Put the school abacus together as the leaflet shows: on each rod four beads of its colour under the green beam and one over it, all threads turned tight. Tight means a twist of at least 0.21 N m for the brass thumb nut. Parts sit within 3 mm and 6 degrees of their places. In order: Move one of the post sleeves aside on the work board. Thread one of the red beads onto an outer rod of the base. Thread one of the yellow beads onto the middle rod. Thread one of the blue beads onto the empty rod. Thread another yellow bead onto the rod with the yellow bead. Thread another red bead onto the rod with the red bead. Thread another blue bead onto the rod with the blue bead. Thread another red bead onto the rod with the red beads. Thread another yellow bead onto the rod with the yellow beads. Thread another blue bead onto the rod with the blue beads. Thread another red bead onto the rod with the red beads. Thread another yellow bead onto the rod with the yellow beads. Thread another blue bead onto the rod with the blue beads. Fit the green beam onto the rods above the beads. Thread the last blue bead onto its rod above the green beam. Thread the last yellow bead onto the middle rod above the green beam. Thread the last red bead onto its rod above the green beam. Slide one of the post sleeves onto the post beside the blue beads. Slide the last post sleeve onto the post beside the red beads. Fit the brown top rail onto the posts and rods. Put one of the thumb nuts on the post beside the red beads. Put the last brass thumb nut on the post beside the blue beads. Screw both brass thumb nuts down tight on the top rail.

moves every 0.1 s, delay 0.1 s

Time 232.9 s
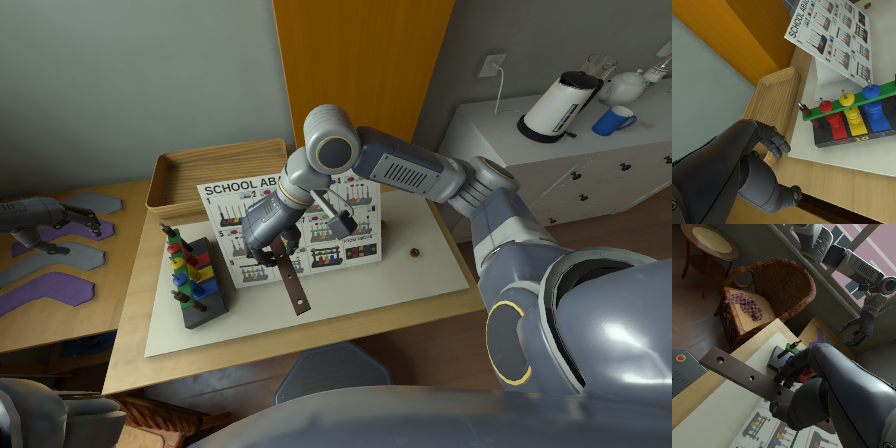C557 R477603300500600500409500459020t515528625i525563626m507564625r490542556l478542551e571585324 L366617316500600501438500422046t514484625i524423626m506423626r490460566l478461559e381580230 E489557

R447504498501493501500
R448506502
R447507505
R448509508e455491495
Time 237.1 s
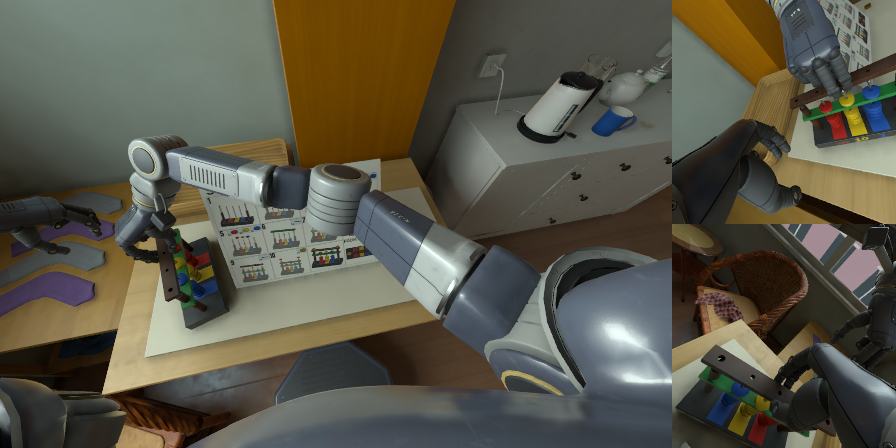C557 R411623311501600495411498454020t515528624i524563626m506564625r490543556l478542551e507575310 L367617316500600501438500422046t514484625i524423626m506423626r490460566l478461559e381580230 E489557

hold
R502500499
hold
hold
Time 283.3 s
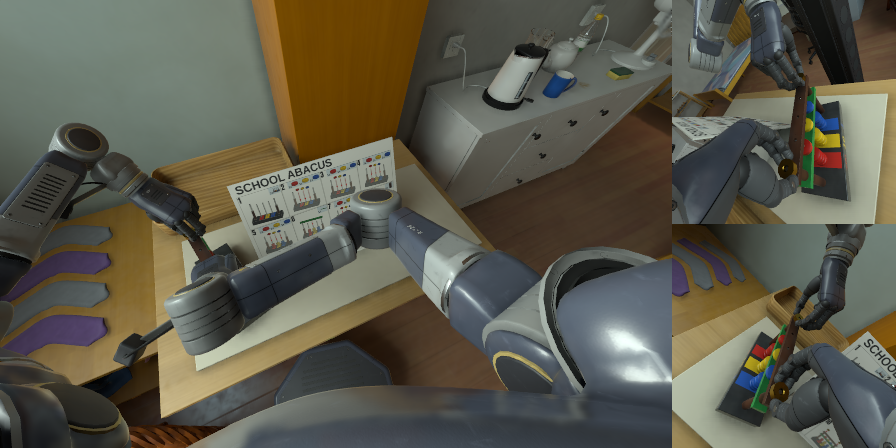C557 R449625289500600500442500582019t516529624i524564625m506564625r490540559l479540553e525594314 L419625325501600500405501532020t516471624i523437624m506436625r490460561l479461555e387580263 E489557

R502499500500501500500t500515496 Lr500499497l500500498
Rt500517495i498492498m500492497r499501499l500501499
Rt500515496i498493498m500493497 Lt499483495i499506498m499507497
R502499500500496500500t500506499i499497499m500497499r500501500 L502498499500496500500t500493498i499503499m500503499r500499500
R502498500500491500500t500499500i500501500m500501500r501499501l500499500 L502498499500491500500t500501500i500499500m500499500r500500501l500500501
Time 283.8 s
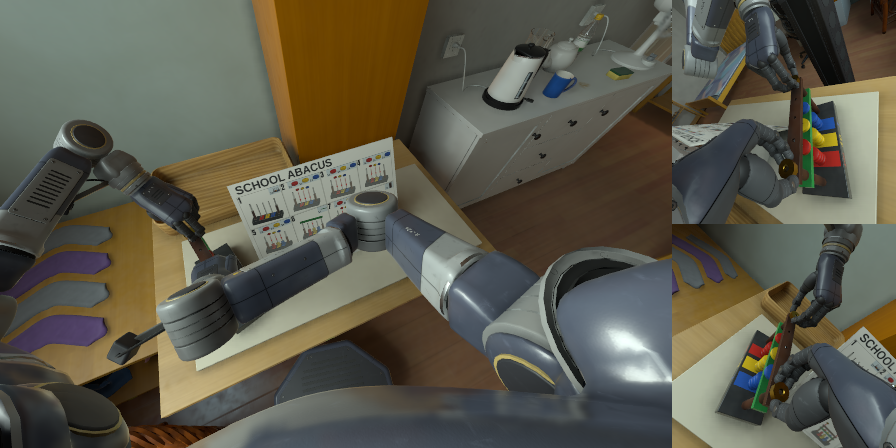C557 R449625289500600500448500585019t515529624i524564625m506563625r490542557l478542551e523594313 L419625325500600500408500539020t516471624i524437625m507436625r490459557l479461552e387579264 E489557

R502498500500482500500t500498500i501502500m500502500e516496511 L502498500500481501500t500502500i500498500m500498500
R502498500500472500500t499497500i500503500m500503500 L502498499500471501500t500502500i500497500m500497500
R502499499500461500500t499497500i500504500m500504500e535494518 L502499499500461501500t500503500i500496500m500496500e493511464
R501500498500452500500t499495500i500505500m500506500r500499502l500500501 L501500499500454500500t500504500i500495500m500495500r500500502l500500502
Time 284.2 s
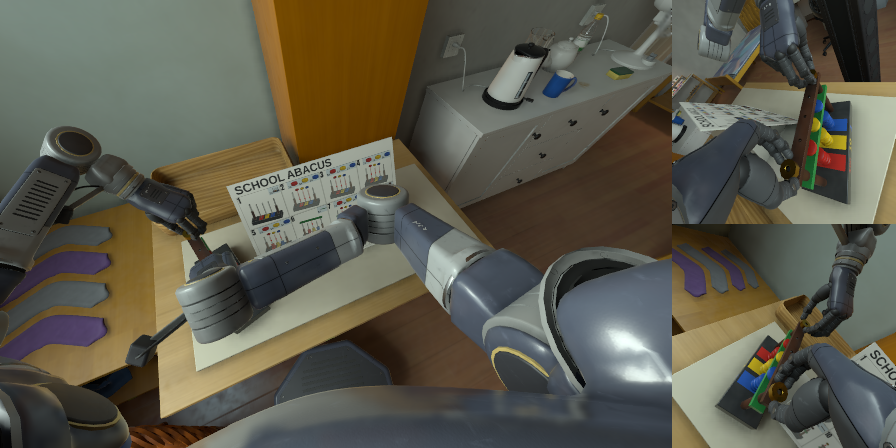C557 R449625289501600500428500569025t516526624i524566625m506565625r491541558l478541551e529593317 L419625325500600500401500513025t516475624i524435625m506434625r490459558l478461553e385582257 E489557

R501500498499450500500t500497500i500504500r500498503l501499505 L500500498501452500500t500503500l500501504e497514456
R501499499499452501500r499500506l500500504e528483514 L500499499501453500500t499501500i500497500r500499504
R501498500499455501500r499500504l500499503 L501499499500455500500i500498501r500500504l501500504
R501498500499456501500l500500502 L502499499500456500500r500499503l501500502
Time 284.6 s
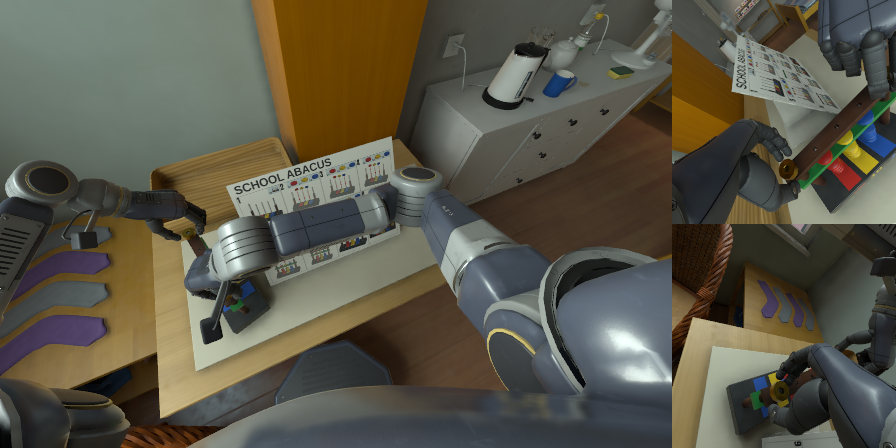C557 R449625289501600501400501505034t515522624i524571625m506571625r491539561l478540555e543588324 L419625325499600500416500446034t516478624i524430625m506429625r490459561l478461557e383587239 E489557

R501499499499457501500r500500502 L502499499500458500500r500500502l501500502e508515480
R501499499499462501500t499500500l500500502 L501499499500462500500r500500502l500500501e511520489
R501499499500470501500r500500502 L501499500500469500500
R501499499500483501500r500501502l500500502 L501499500500483500500r500501501
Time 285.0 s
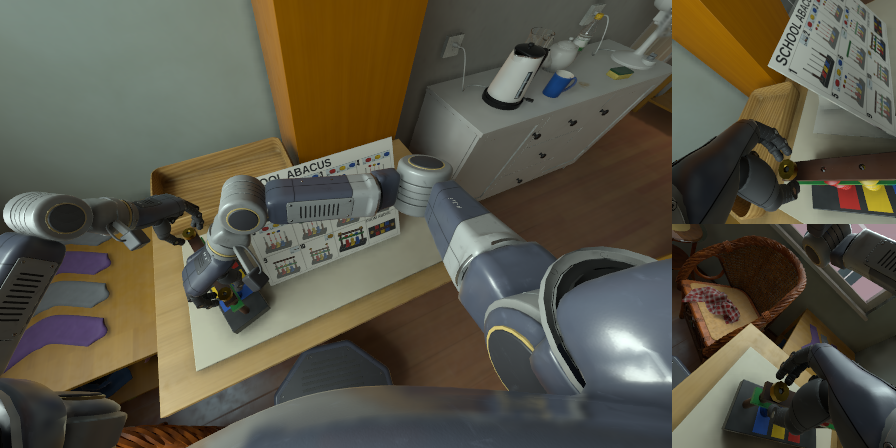C557 R449625289501600500416501446034t515522624i524571625m506571625r490540564l478540557e543584325 L419625325500600500464499407034t515478624i524429626m506429625r490459564l479461559e387594230 E489557

Rl501500501 L501499499500495500500r500501501
R501499499500499500500
R501499499l501499501
hold
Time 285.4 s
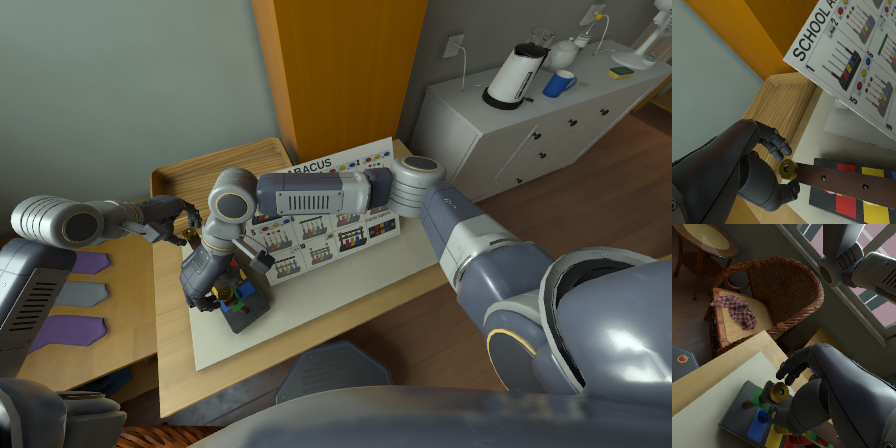C557 R449625289500600500425500433034t515522624i524571625m506571625r490540566l479540559e541584324 L419625325500600500478500402034t515478624i524429626m506429625r490460566l479461560e388595229 E489557

Rt500505500i500495500m500495500 Lt500495500i500506500m500505500
R501500500500502500500t500506500i500494500 L501500499500501500500t500489500m500510500
R501500500500504500500t501507499i499496499m500497499r500500499l500500499 L501500499500503500500i500507500m500505500
R501501499500507500500t500503500i500496500m500496500l500500499 L501500499500508500500t500501500i500506500m500505500
R501501499501514500500t500501500i500499500m500495500l500501500e507499502 L501501500500515500500t500496499i500503499m500503499
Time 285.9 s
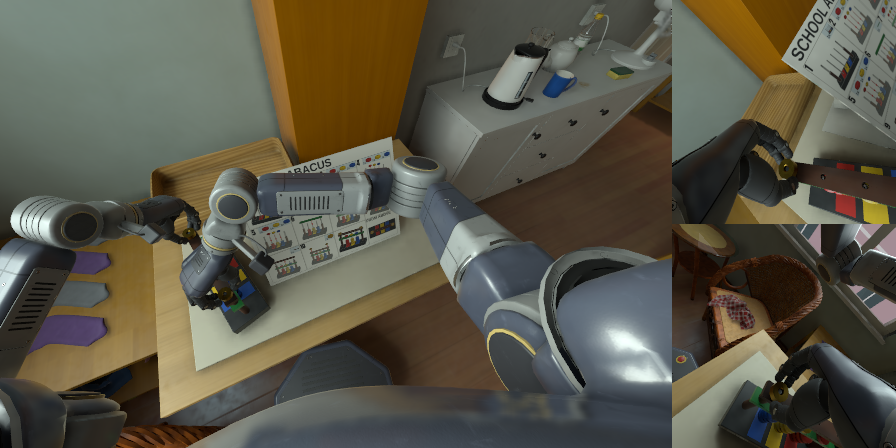C557 R449625289500600500424500435025t515527624i524567626m506567625r490540566l479539560e542584325 L419625325500600500477500403023t515473625i524434626m506435626r490460566l479461560e388595229 E489557

R502500499501527500500t500498500i500501500l500500501 L501501500500527500500t501487496i499506498m499507497r500500497l500499498
R502500500500539500500t501505499i499498499m500499499e510512497 L501500499500538500500t502478493i498509497m499509496l501500497
R502500500500544500500t502513497i499493498m500494497r500500498l500500498 L501499499500543500500i498509497r500500497l501499497
R502500499500545500500t502520494i498489497m500491496r500500497l501500497 L502499499501545500500t501479493i498510497m500510496r500500497l501499497
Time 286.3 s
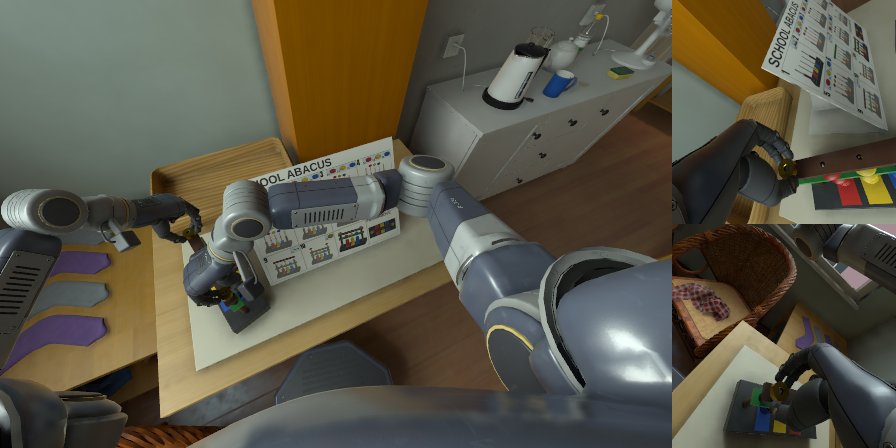C557 R449625289501600500405501469023t515527624i524566625m506565626r490540566l479539560e545586325 L419625325500600499441499419020t516471624i524436625m506436625r490460564l479461558e386592233 E489557

R501499499500545501500t502519494m500490496r500500497 L502499499501546500500t500480493
R501499499500546501500i498488497r500500497l501501497 L502499499500546500500r500500497l500500498e498483540
R500499500501547500500r500500497 L502499500500547500500r500500497l500500498
R501499500501547500500r500500497l500500498e459501486 L502499499501546500500
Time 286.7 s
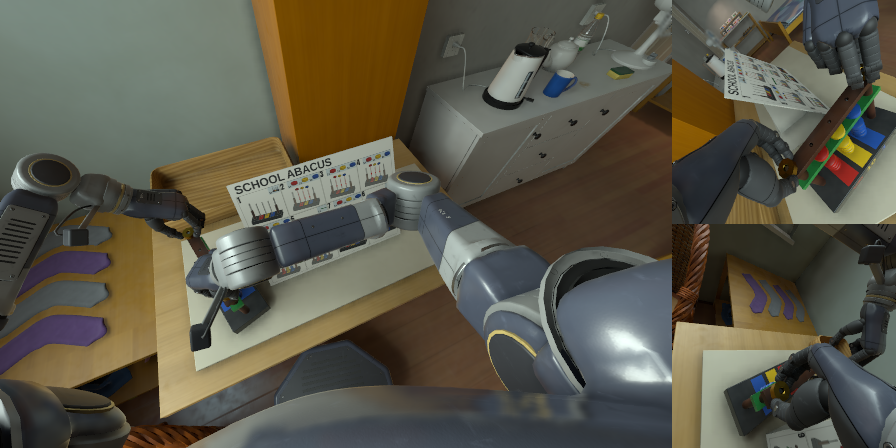C557 R449625289500600500407500535019t515530624i524565625m506564625r490540562l479539556e539591321 L419625325500600500403500474019t516471624i523437625m505437625r491460561l479460555e384587247 E489557

R501499500500540500500t502519494i498490497r500500497l500500498 L502499499501540500500t499479494i499510497r500499497l500499498
R501498500500531500500e471499487 L502499500500531501500
R501498500501519500500r500501497l500501498 L502499500500518501500
L502499499t499479493m500509497r499499499l500499499
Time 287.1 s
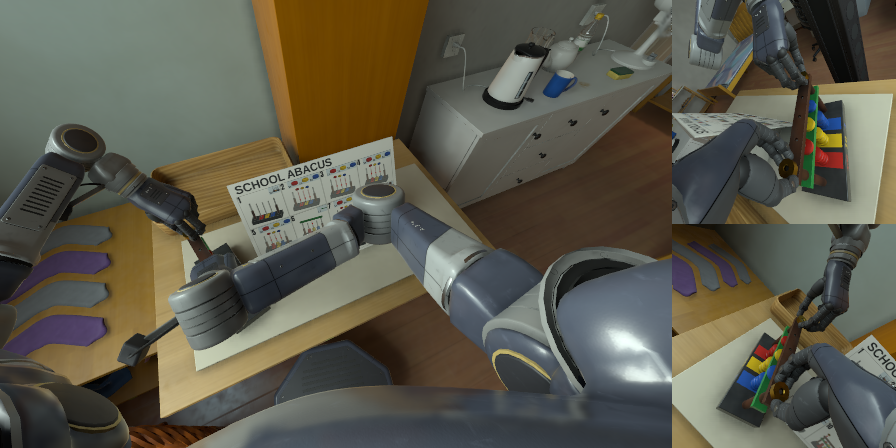C557 R449625289500600499442501582019t515530624i524564625m506564625r490540559l479540554e525592315 L419625325500600500406500533019t516471624i524437625m506437625r491459557l479459552e387581263 E489557

hold
Rr499501499l500501499
Rt502516495i499492497m500493497 Lt499483495i499508498m500507497r500499499
R502498500500496500500t501506498i500497499m500497499r500501500 L502499499500496500500t499493498i500503499m500503499r500499500
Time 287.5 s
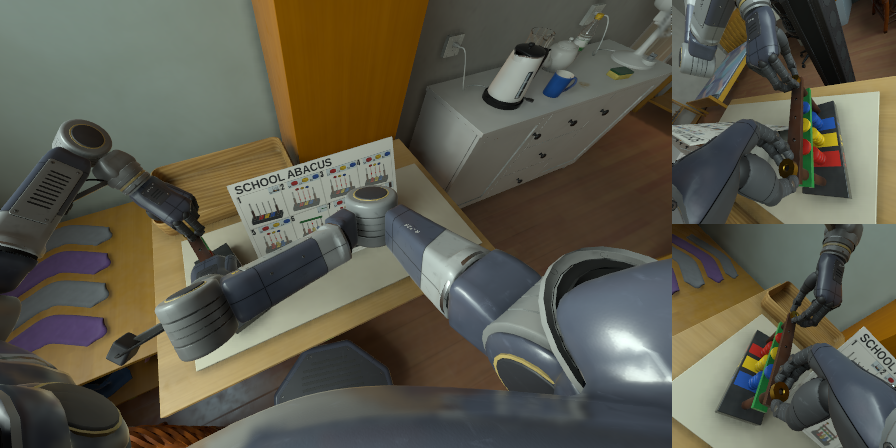C557 R449625289500600500448500585019t514530624i524564625m506564625r490541557l478541552e523592314 L419625325500600500408500538019t516471624i524437625m506437625r490458556l478458551e387581264 E489557

R502498500500491500500t500499500i500501500m500501500r501499500l500499501 L502498499500490500500t500501500i500499500m500499500r500501500e497500493
R501498500500481500500t500498500i500502500m500502500 L502498499500481501500t500502500i500498500m500498500r500501500
R501498500500471500500t499498500i499503500m500504500 L502499499500471501500t500502500i499497500m500497500
R502499499500460500500t499497500i500504500m500505500e536493518 L502499499500460500500t501503500i500496500m500496500e494514464
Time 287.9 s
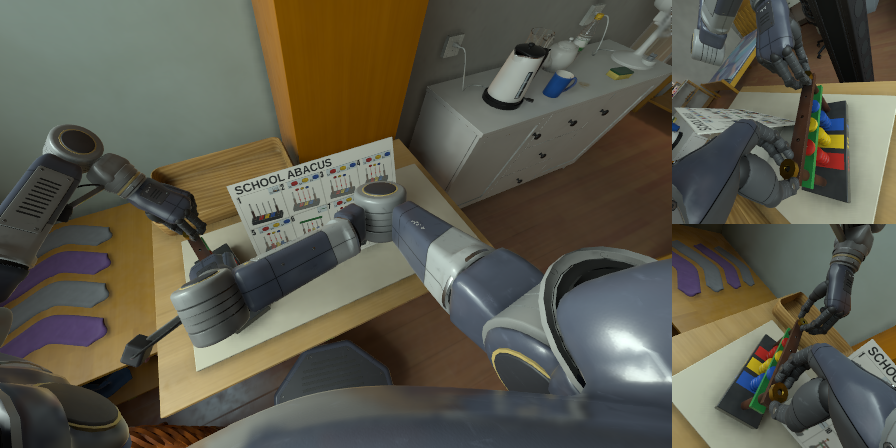C557 R449625289501600500431500572024t515526624i524566625m506565625r491541557l478541552e526591316 L419625325500600500402500518024t515474625i524435626m506435625r490459556l478458551e386581260 E489557

R502500499499452500500t499496500i500505500m500505500r499500503l501499502 L501499499500453500500t500504500i500494500m500494500r500501504l500500502
R502500498499451500500r499499504l501499504 L500499499500452501500r500501503l501502505
R501499498499453501500t500498500r499500507l500499503e527482514 L501499499501453500500t499502500r500501507l500501503e501513461
R501499499499454501500r500500505 L501499499501455500500t499500500m501499500l500502505
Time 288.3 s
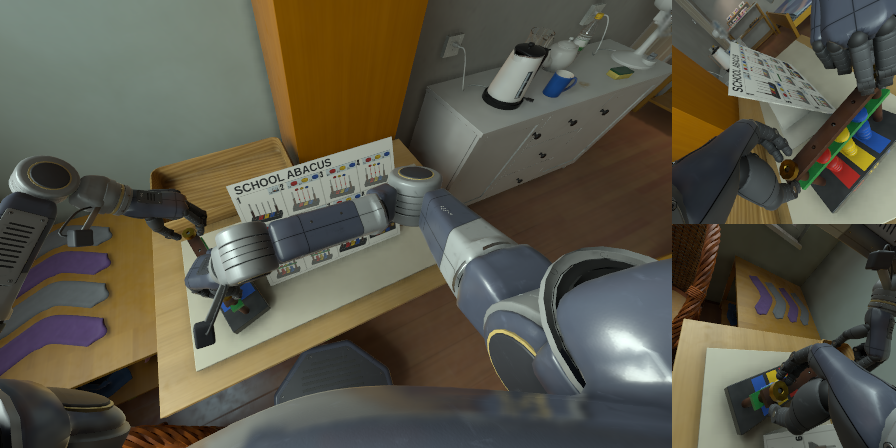C557 R449625289501600500401501513033t514523624i524571625m506571625r490540560l479539555e541588323 L419625325499600500413499452034t516478625i524429626m506429625r490460559l479460554e384588244 E489557

R501499500499456501500l500500502 L501500499500456500500l500501504
R500499500499458501500r500500502 L501500499500458500500r500500502l501501503
R501499499499463501500r500500502 L501499499500463500500r500500502
R501499498500470501500l501500502e488498498 L502498499500471499500l500500501e502503494
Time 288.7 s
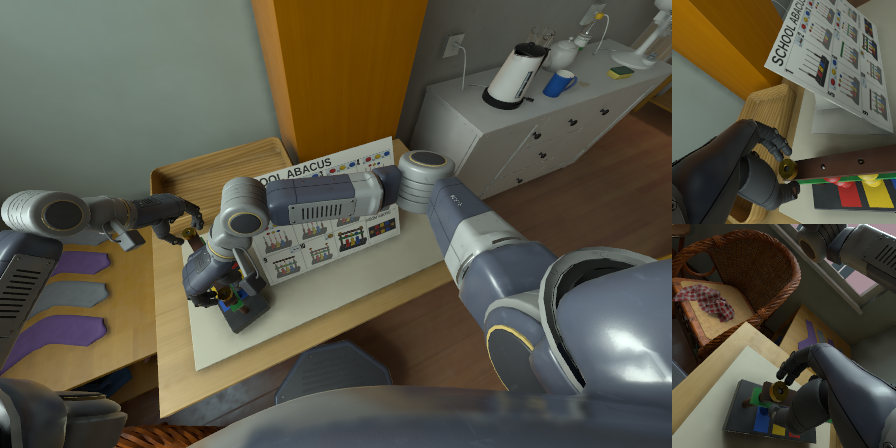C557 R449625289500600500413501450034t514522624i524571625m506571625r490540565l478539558e544583326 L419625325499600500459500409034t515478625i524429626m507429625r490460565l479461559e386592231 E489557

R501499499500483501500 L501499499500484500500l500500501
R501499500500495500500
L502500499500500500500
hold
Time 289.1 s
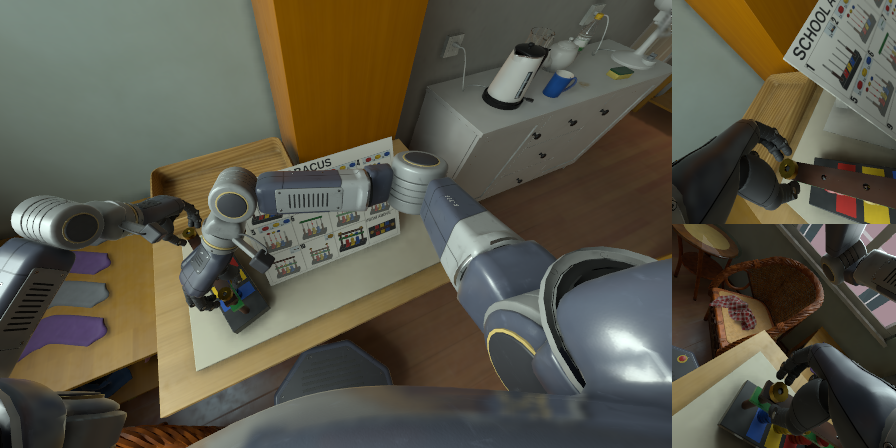C557 R449625289500600500425500433034t514522624i524571625m506571625r490540566l479539559e541582325 L419625325500600500479500402034t515478625i524429626m507429625r490460566l479461560e387593229 E489557

Rt501506500i500495500m500495500 Lt500493500i500506500m500505500
R501500499500501500500i500494500 L501499499500501500500
R501501499500504500500t501507499i500498500m500497499r500500499 L501500499500504500500t500494500i500506500m500505500
R502501499500508500500t500503500i500497500m500496500r500500501 L501500500500508500500t500494500i500506500m500505500
R502500499501515500500t500499500i500496500m500496500 L501500500500515500500t500498499i499501499m500501499
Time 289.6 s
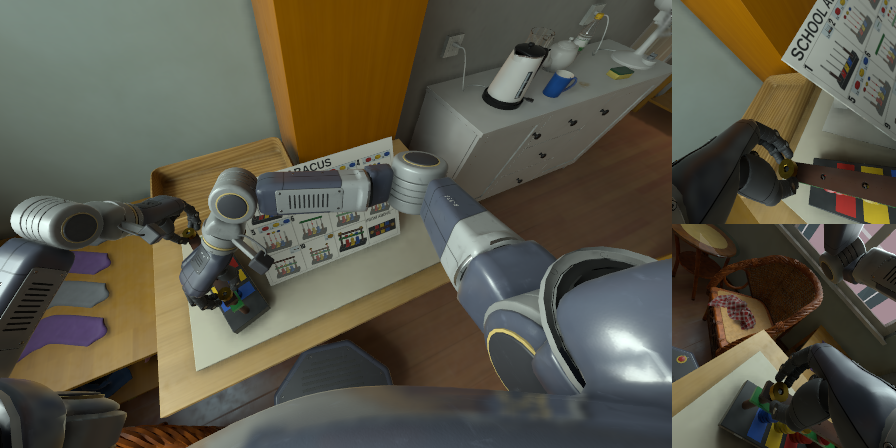C557 R449625289500600500424500434024t515527624i524567625m506567625r490540566l479539559e541582325 L419625325500600500477500403024t515473625i524434626m507433625r490460566l479461560e387593229 E489557

R502500498501528500500m500501500e511503501 L501500499500528500500t501490497i499504499m500504498r500499499l500500499
R502500499500538500500t501506499i499499500m500498499r500500499 L501500499500538500500t501482494i498507498m499507497r500500497l501500497
R501500500500542500500t501514496i499496498m500494497r500500497l500500498 L501499500500542500500t501478493i499510497m499510497
R501500501500543500500t502521493i498492497m499489496 L501499500501543500500m499510496r500500497l501499497
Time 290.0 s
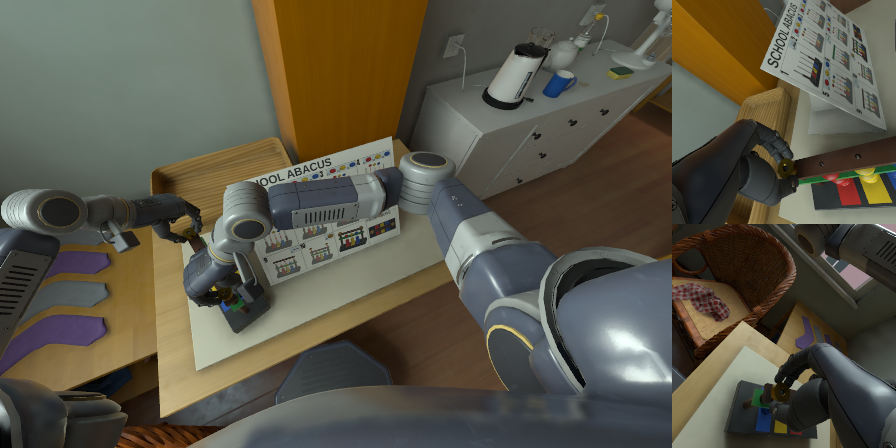C557 R449625289501600500405501469023t515528624i524564625m507567625r490540567l479539559e545583326 L419625325500600499441500419020t516471624i524436625m506435625r490460565l479461558e385590233 E489557

R501500500500544501500t502519494i499491497r500500497l501500497 L501499500501544500500t500479493i499510497r500500497l501500497
R500499500501546501500i498490497r500500497 L502499500500545501500r500500497l500500498e498484540
R500499501501547500500r500500497l501501498 L502499501500546501500r500500497l500500498
R501499501500547500500t501516495i498491498m500491497r500500497l500500498 L502499501500547500500t499478493r500499497l500500498
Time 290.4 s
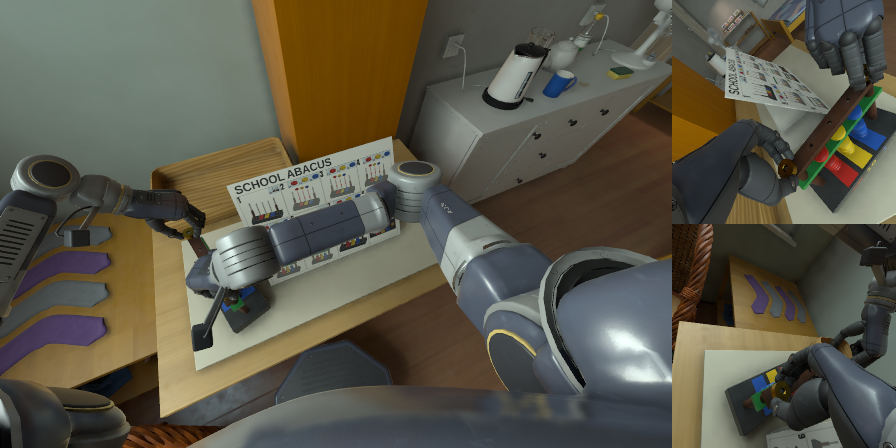C557 R449625289500600500406500534019t515531623i524564625m506566625r490540563l479539556e539587323 L419625325500600500404500473019t516471624i524437625m505436625r490460561l479461555e384586247 E489557

R501499501500541501500t500513496i499494498m500493498r500500497l500500498 L502499500500541500500e507486539
R502499501501533500500t500512496m500494498l500500498 L503499500500532500500r500499498l500499498
R502499501501520500500t500514496m500494498r500501497l500501498 L503499500500520500500
Rt501516495i499493498m500493497l500501498
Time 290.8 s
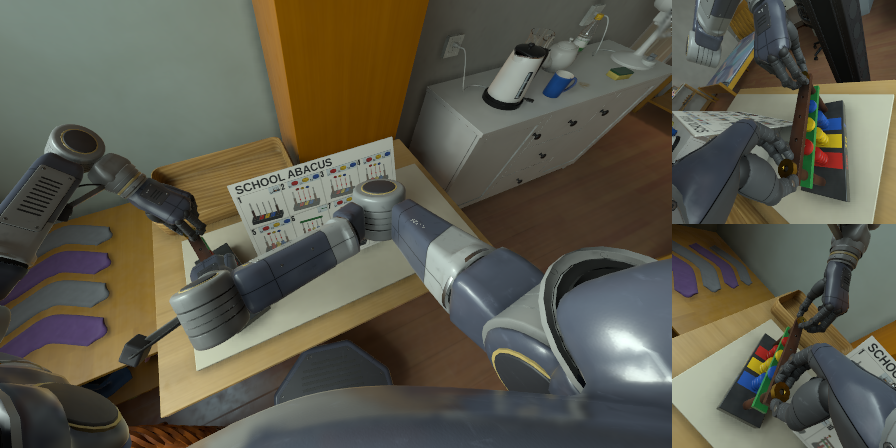C557 R449625289500600500438500578019t515530624i523564625m506565625r490540560l479540554e525591316 L419625325500600500404500527019t517470624i524437625m505436625r490459558l479461553e387580262 E489557

R502499500500501500500t501514496i499495499m500494498 L503499500t498479493m500509497r499499499l500499499
Rt501516495i499494498m500493497r499501499l500501499
Rt501515496m500493498 Lt498482494i498508497m500507497
R502498500500496500500t500506498i500497499m500497499r500501500e503495504 L503499500500497501500t499492498i499503499m500503499
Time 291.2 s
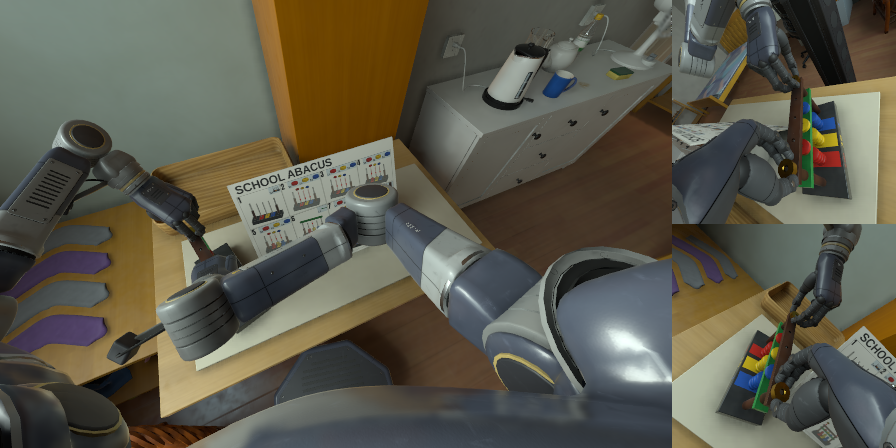C557 R449625289500600500448500585020t515530624i524564625m506565625r490541557l479541552e523591315 L419625325501600500408501538019t516471624i524437625m506436625r490458556l478459551e387580264 E489557

R502498500500491500500t500499500i500501500m500501500r501499500l500499501e507494507 L503498500500492501500t500501500i500499500m500500499r501501501l500501501
R502498500500482500500t500498500i500502500m500502500 L502498500500482501500t500502500i500498500m500498500e495504485
R502498500500472500500t499497500i500503500m500503500 L502499499500472501500t500502500i500497500m500497500
R502499499500461500500t499497500i500504500m500504500e535494517 L502499498500461500500t500503500i500496500m500495500e493513464
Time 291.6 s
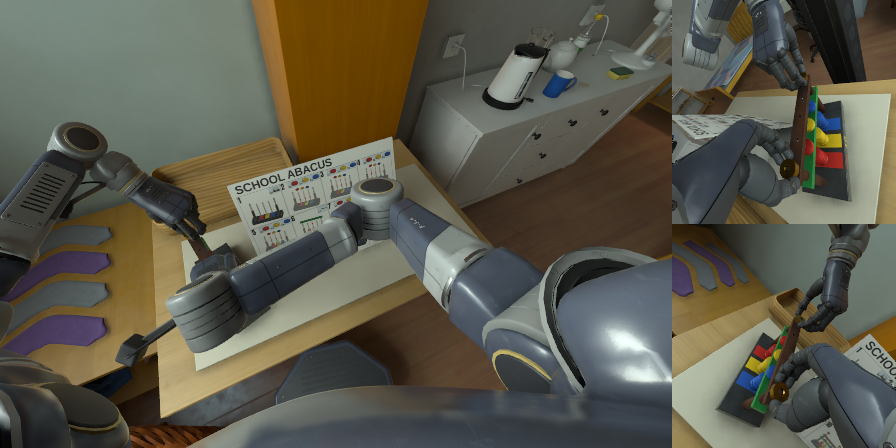C557 R449625289500600500440500580022t516528624i524565625m506566625r491541557l478541552e526589317 L419625325500600500405500530023t517473625i524436625m506435625r490459557l478459552e386580261 E489557

R501500499500452500500 L501499498500453500500t500505499i500494500m500495500r500501502l501500502
R501499498500450500500t500498500m500502500r500499502l501500502 L501500498500451500500t500504499r499499504l501500503
R501499498499452501500t500498500i500502500r499501505l501498503e529482513 L501500499501453500500t499502499r499500505l500501503e500512460
R501499499499455501500m500501500r499501505l501499505 L501499499500455500500t499500500r500501504l501502503
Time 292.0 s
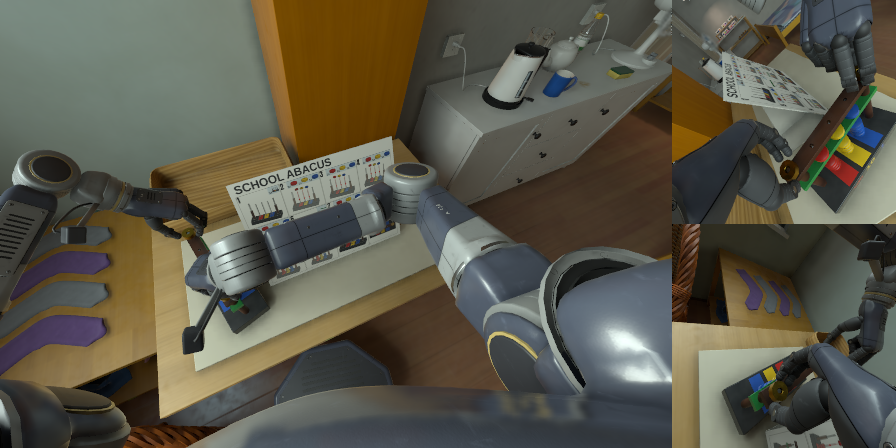C557 R449625289501600501403501523030t515524624i524569625m506570625r491540558l478540553e541586323 L419625325500600500408500461034t516478624i524430625m506429625r491460559l479460554e384587243 E489557

R501499500499457501500r500500504 L501499499500457500500r500502503l501502503
R501499499499458501500r500499503l500500503 L501499499500459500500r500500502e507513480
R501498500499462501500r500500502 L501499499500463500500r500500502l500500502e511519489
R501498499500469501500r500500502l500500502 L501499500500469500500
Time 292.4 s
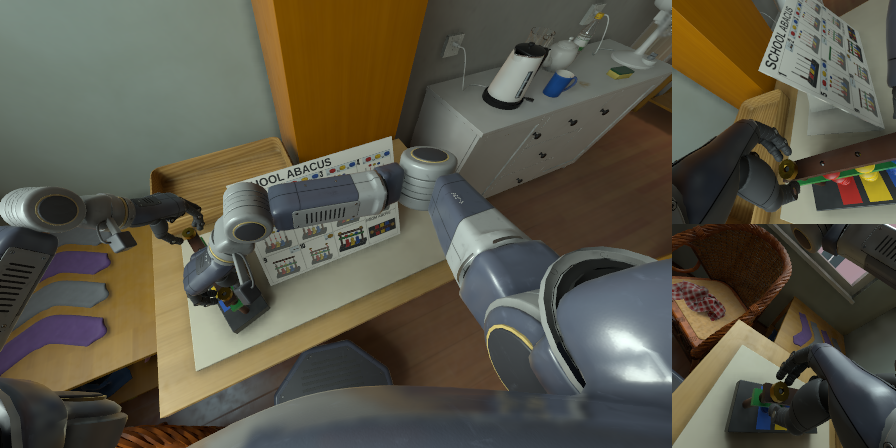C557 R449625289501600500409501459032t515523624i524571625m506571625r490540563l479539558e545581326 L419625325500600500451500413035t515478624i524429625m506429625r490461564l479462557e385591231 E489557

R501499498500482501500r500500502 L501499500500482500500r500500502
R501500499500493500500 L501499499500494500500r500499501l500499501
hold
hold
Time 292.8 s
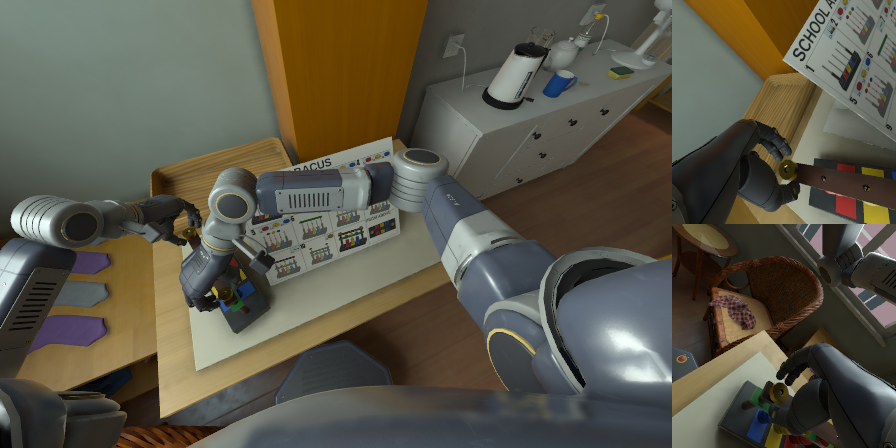C557 R449625289500600500425500433032t515523624i524571625m506571625r490540566l479539560e541581326 L419625325500600500478500402035t515478624i524429625m506429625r490460566l479462559e388595229 E489557

R501500499500502501500t500503500i500498500m500496500 L501500499500501500500t500496500i500504500m501503500
R501500499500503500500t500510500i500490500m500490500 L501501499500503500500t500489500i500510500m501510500
R502500499500507500500t500504499i500499500m500498499 L501501499500507501500t500495500i500502500m500502500
R502500499500513500500t500501500i500500501m500498500e506497502 L501500499500513501500t500499500i500502500m500501500
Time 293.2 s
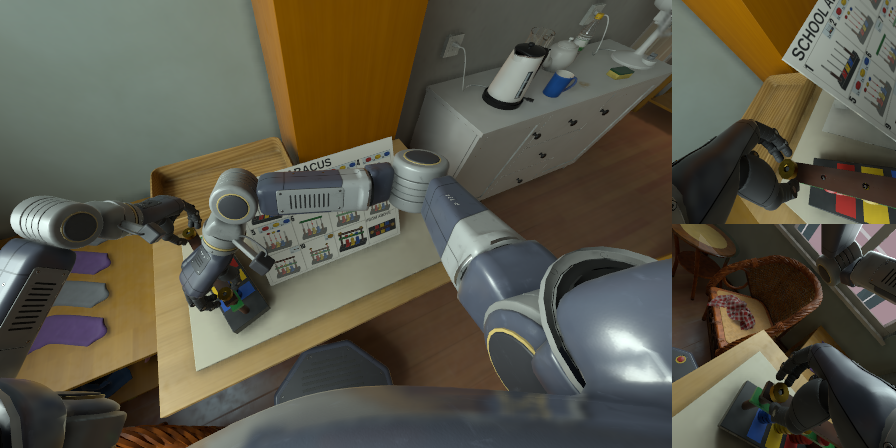C557 R449625289500600500424500435026t515526624i524568625m506567625r490540566l479539560e541582326 L419625325500600500477500403027t515474624i524433625m507432625r490460566l479461559e388595229 E489557

R502501499500525500500t501504499i499499500m500497499e510499502 L501500499500525500500t500497499i499503499m500502499
R501500500501537500500t502513497i499493498m500492498r500500498l500500498 L501500500500537500500t501488497i499508498m500507498r500500498l500500498
R501500499501542500500t502520494i499489497m500489496r500500497l501500497e503504499 L501499500500541500500t502481494i499510497m499510497r500500497
R501499500500543500500 L502499499500542500500t501479493i499510497m499510496l501500497
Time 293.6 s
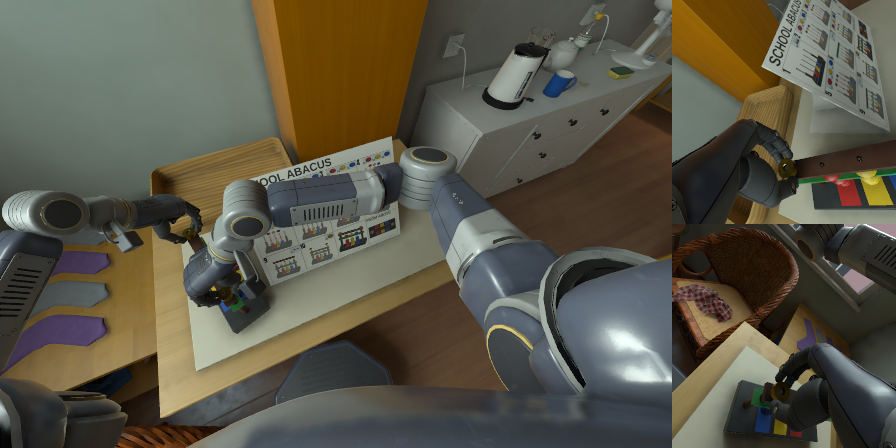C557 R449625289500600501406501466021t515529624i523565625m506566625r490540566l479539559e545581327 L419625325499600499444499417022t516472624i523436625m506435625r490460566l479461559e386592232 E489557

R501499500500544501500m499488496r500500497l501501497 L502499499500544500500t500483495i499508498m500508497r500500497
R501499500500545501500r500500497 L502498499500546500500t500486496i499507498m500506498r500500497l501499498
R501499500500547500500l500500498e467507489 L502499499501547500500t500485496m500507498l501499498e500484542
R501499500500547500500t502515496i498494499m500491497r500500497l500500498 L502499499501546500500r500500497l500500498
